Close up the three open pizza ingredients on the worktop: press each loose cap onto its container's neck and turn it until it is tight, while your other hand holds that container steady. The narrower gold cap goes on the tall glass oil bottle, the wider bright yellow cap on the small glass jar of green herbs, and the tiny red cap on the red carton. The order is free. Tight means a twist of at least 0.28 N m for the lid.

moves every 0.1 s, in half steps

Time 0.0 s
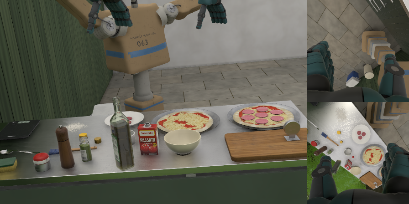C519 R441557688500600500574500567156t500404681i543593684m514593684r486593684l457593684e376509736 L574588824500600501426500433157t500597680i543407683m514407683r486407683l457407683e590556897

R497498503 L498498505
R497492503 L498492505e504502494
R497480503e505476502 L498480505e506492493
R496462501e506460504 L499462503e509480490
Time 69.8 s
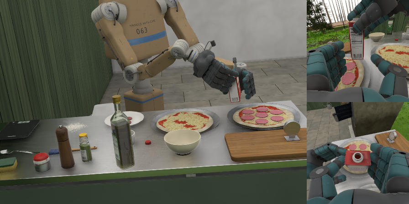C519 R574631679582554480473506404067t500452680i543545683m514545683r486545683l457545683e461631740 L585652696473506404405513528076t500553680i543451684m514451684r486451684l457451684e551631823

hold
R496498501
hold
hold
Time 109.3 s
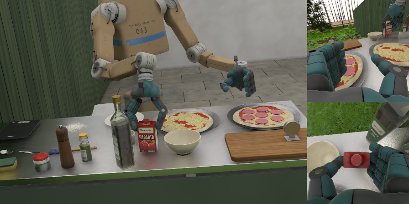C519 R475651610492586450401500516067t500449680i543542684m514542684r486542684l457542684e426614704 L587652705472507404405512529077t500554680i543451684m514451684r486451684l457451684e552633831

R500496506
hold
hold
hold
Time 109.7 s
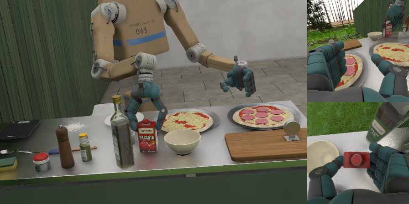C519 R475651610492586450401500516067t500449680i543542684m514542684r486542684l457542684e426614705 L587652705472507404405512529077t500554680i543451684m514451684r486451684l457451684e552633831

hold
hold
R502492506
hold
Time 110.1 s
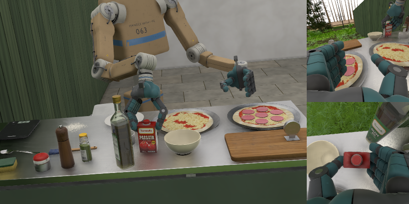C519 R475651610492586450401500516067t500449680i543542684m514542684r486542684l457542684e427614705 L587652705472507404405512529077t500554680i543451684m514451684r486451684l457451684e552633831

R502492506
hold
hold
R500496504
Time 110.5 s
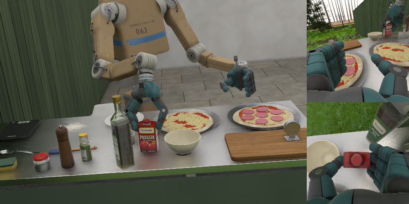C519 R476651610492586450401500516067t500449680i543542684m514542684r486542684l457542684e427614705 L587652705472507404405512529077t500554680i543451684m514451684r486451684l457451684e552633831

R500498504
R500502504
R500504504
R498504505
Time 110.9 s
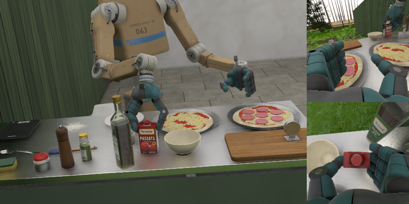C519 R476652610492586450401500516067t500449680i543542684m514542684r486542684l457542684e427615705 L587652705472507404405512529077t500554680i543451684m514451684r486451684l457451684e552633831

R498502505
R500502504501500502500
R500494504500500500500
hold
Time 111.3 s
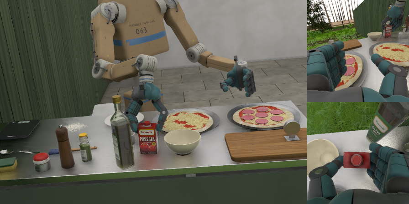C519 R475653611492586450401500516067t500449680i543542684m514542684r486542684l457542684e427615706 L587652705472507404405512529077t500554680i543451684m514451684r486451684l457451684e552633831

hold
hold
hold
R501494504
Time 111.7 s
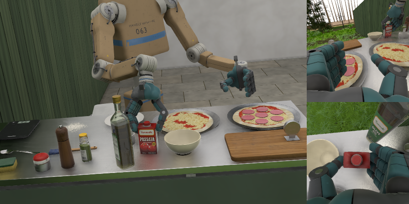C519 R475653611492586450401500516067t500449680i543542684m514542684r486542684l457542684e427615705 L587652705472507404405512529077t500554680i543451684m514451684r486451684l457451684e552633831

R501494504501500502500t500505500i500498500m500497500r500497500l500498500
Rt500500499i500499500m500499500r500499500l500499500
R500492504t500499500i500501500m500501500r500501500l500501500
Rt500499500i500502500m500502500r500502500l500502500
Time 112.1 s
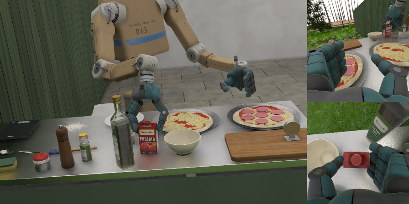C519 R476653611492587451401499516070t500447680i543543684m514543684r486543684l457543684e427615705 L587652705472507404405512529077t500554680i543451684m514451684r486451684l457451684e552633831

Rt500499500i500503500m500503500r500503500l500503500
Rt500498500i500503500m500503500r500503500l500503500
Rt500491501i500510500m500512500r500512500l500510500
Ri500510500r500513500l500510500
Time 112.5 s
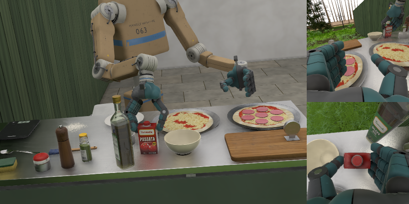C519 R476653611492586450401500516077t500445680i543548684m514548684r486548684l457548684e427615705 L587652705472507404405512529077t500554680i543451684m514451684r486451684l457451684e552633831

R500494504t500495501r500509500
R499490509t500499500m500503500r500503500
R499478515
R498466522501496502500
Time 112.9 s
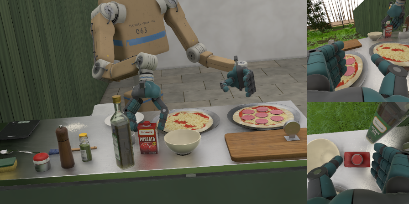C519 R476651612492586450401500516089t500441681i543555684m514555684r486555684l457555684e427615705 L587652705472507404405512529077t500554680i543451684m514451684r486451684l457451684e552633831

R487454528505484509500
R474448533510468515500
R459450532514452525500
R443458530519438534500
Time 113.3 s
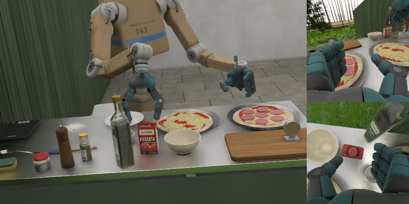C519 R472642617493588453400491498088t500441681i543555684m514555684r486555684l457555684e419612703 L587652705471507404405512529077t500554680i543451684m514451684r486451684l457451684e552633831

R429470527524426540500
R422480519527420543500
R416492510529420543500
R413500502528420541500
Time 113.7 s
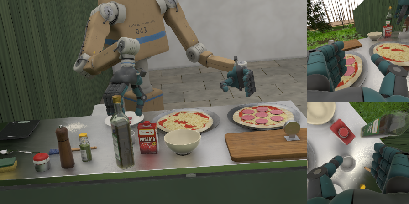C519 R454638622488593465430467437088t500441681i543555684m514555684r486555684l457555684e406605700 L587652705471507404405512529077t500554680i543451684m514451684r486451684l457451684e553632830

R411504497525420540500
R414504492523418534500
R417502484524414530500
R423502476524412525500
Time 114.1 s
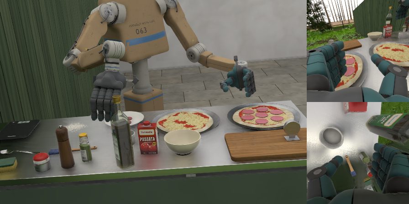C519 R435639619483595473491472405088t500441681i543555684m514555684r486555684l457555684e395597700 L587652705472507404405512529077t500554680i543451684m514451684r486451684l457451684e553632830

R430498466522412519500
R436496460523414515500
R440496458522418513500
R449498461521428509500
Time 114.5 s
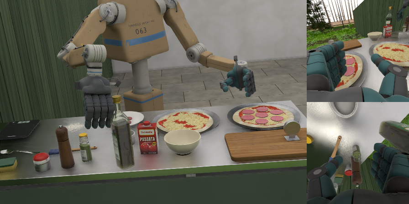C519 R421640610486597481554491416088t500441681i543555684m514555684r486555684l457555684e392590697 L587652705472507404405512529077t500554680i543451684m514451684r486451684l457451684e553632830

R458498469517440506500
R471496479512458504500
R484496491505476502500
R494496502501490502500
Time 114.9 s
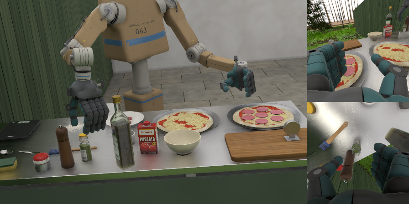C519 R414641605489599488579501438088t500441681i543555684m514555684r486555684l457555684e397585693 L587652704472507404405512529077t500554680i543451684m514451684r486451684l457451684e553632831

R500496504
hold
hold
R500502504t500505500i500496500m500496500r500496500l500496500
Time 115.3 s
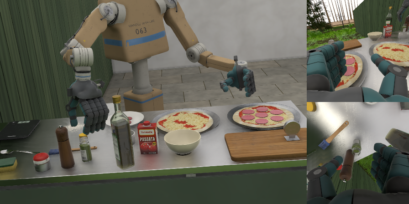C519 R414641605489599487579501439088t500441681i543555684m514555684r486555684l457555684e397586693 L587652705472507404405512529077t500554680i543451684m514451684r486451684l457451684e553632831

R496512506
R492526507i500495500m500495500r500495500l500495500
R491536505t500505500i500495500m500495500r500495500l500495500
R491542505t500505500i500495500m500495500r500495500l500495500
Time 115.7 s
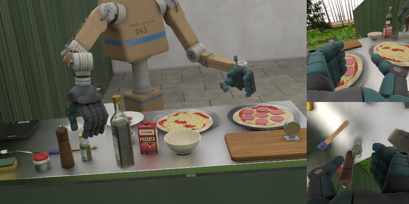C519 R412647605489599487579501439079t500445681i543550684m514550684r486550684l457550684e397588694 L587652705472507404405512529077t500554680i543451684m514451684r486451684l457451684e553632831

R491542505t500505500i500495500m500495500r500495500l500495500
R491530505t500505500i500495500m500495500r500495500l500495500
R496516506t500505500i500495500m500495500r500495500l500495500
R498504507t500505500i500495500m500495500r500495500l500495500
